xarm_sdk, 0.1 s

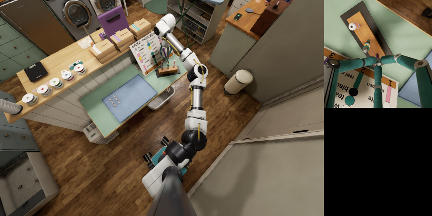R 662 -561 200, 0 1 -100, -2 100 1, 8, tips 0 -9 199, 10 6 199, -9 5 199. Base. Camera 130 -47 951, 27 -23 -93, -66 -75 0
arm.set_servo_cartesian([661.8, -561.4, 200.0, 179.6, -0.1, -179.0])
arm.set_gripper_position(40)
arm.move_thumb(0.0, -9.2, 198.9)
arm.move_index(10.0, 6.3, 199.4)
arm.move_middle(-9.1, 5.4, 199.3)
base.move(0.0, 0.0, 0.0)

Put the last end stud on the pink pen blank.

arm.set_servo_cartesian([645.7, -615.7, 197.4, 180.0, -0.1, -179.1])
arm.set_gripper_position(0)
arm.move_thumb(0.0, -4.1, 197.2)
arm.move_index(1.8, 0.8, 196.2)
arm.move_middle(-2.0, 2.0, 197.0)
base.move(0.1, -0.1, 0.0)
